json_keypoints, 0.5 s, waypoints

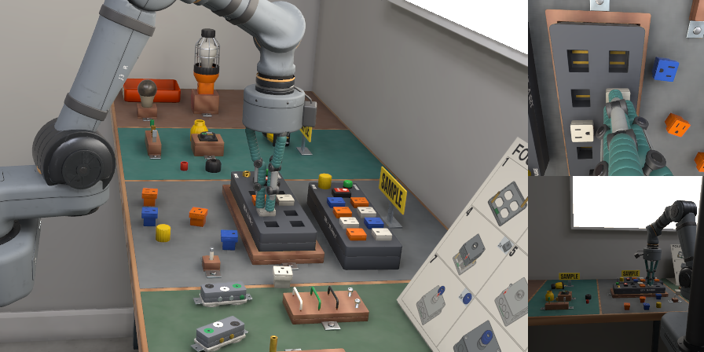R 533 106 891, 1 1 -100, -71 -70 -1, 7. Base. Camera 229 -1182 1425, 21 91 -34, 98 -20 7
{"arm": {"points": [531.6, 105.6, 1011.3, 542.7, 115.6, 891.5, 523.6, 96.7, 891.2]}, "base": [0.0, 0.0, 0.000]}

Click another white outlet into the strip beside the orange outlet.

{"arm": {"points": [532.9, 105.8, 1008.4, 542.4, 115.8, 888.3, 522.2, 95.7, 888.4]}, "base": [0.0, -0.2, 0.000]}
